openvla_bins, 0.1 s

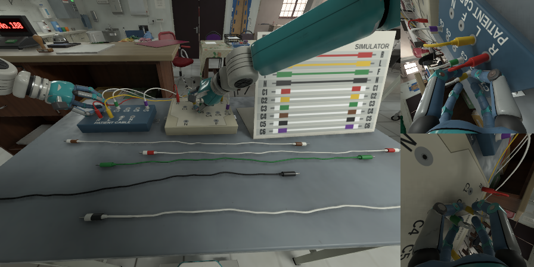R -12 -117 491, -50 15 85, 18 -94 27, 26, tips 0 -19 123, 20 0 123, 0 21 124, -20 0 122. L -357 -102 478, 57 15 81, 9 97 -24, 26, tips 0 19 123, 20 0 123, 0 -21 123, -18 0 123. Base. Head -2 41. Camera 1149, 0 -75 -66

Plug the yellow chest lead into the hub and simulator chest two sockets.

133 125 118 128 128 128 60 128 128 128 127 128 127 128 127 128 127 128 129 122 125 119 128 128 128 64 128 127 128 127 128 128 128 129 128 128 128 128 128 128 128 128 128
